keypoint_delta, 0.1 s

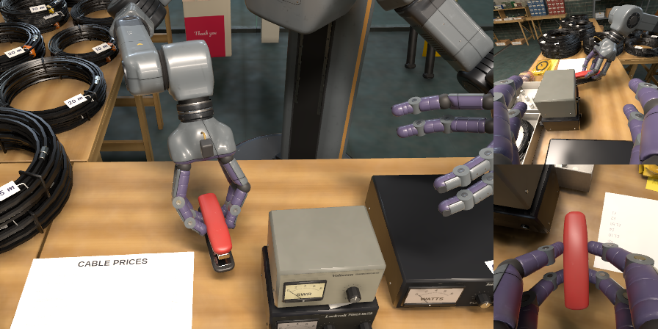R -58 632 529, 14 85 -51, -96 0 -27, 29, tips 22 -24 176, 22 25 176, -22 17 174, -22 -16 174. L 253 444 492, -93 37 -9, -6 9 99, 151, tips 22 88 176, 22 -88 176, -22 -88 176, -22 88 176. Camera 721, 0 69 73, 100 0 0

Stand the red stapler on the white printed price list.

R481498488482500494510501505t500520492i500472489m500483493r500516493 L500500500
